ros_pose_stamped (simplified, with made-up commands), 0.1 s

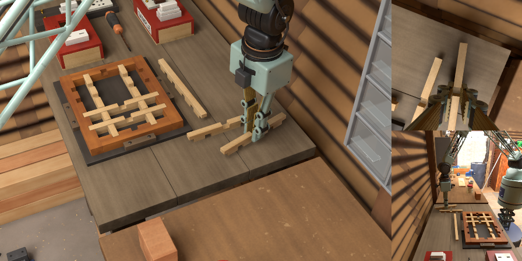R 790 320 35, 0 0 -100, 23 -97 0, 15. Camera 282 -473 955, 29 65 -70, 91 -41 -1
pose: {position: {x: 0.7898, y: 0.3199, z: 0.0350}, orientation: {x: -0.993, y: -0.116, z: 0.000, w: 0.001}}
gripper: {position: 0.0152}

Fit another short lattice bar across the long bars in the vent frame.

pose: {position: {x: 0.7851, y: 0.3254, z: 0.0700}, orientation: {x: -0.993, y: -0.116, z: 0.001, w: 0.001}}
gripper: {position: 0.0005}
